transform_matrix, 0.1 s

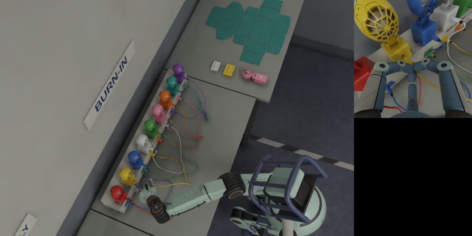R 677 295 123, 72 -47 -51, -69 -45 -57, 1, tips 0 -6 130, 9 4 133, -9 3 134. Base. Camera 211 709 1868, 22 -42 -88, -92 -40 -4
matrix: -0.042 -0.693 0.720 0.677 -0.760 -0.446 -0.473 0.295 0.649 -0.567 -0.508 0.123; gripper: 0.001; thumb: 0.000 -0.006 0.130; index: 0.009 0.004 0.133; middle: -0.009 0.003 0.134
base: 0.000 0.000 0.000

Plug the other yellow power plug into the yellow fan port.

matrix: -0.043 -0.692 0.721 0.681 -0.760 -0.446 -0.473 0.295 0.649 -0.568 -0.507 0.122; gripper: 0.000; thumb: 0.000 -0.003 0.129; index: -0.001 0.000 0.126; middle: 0.002 -0.002 0.125
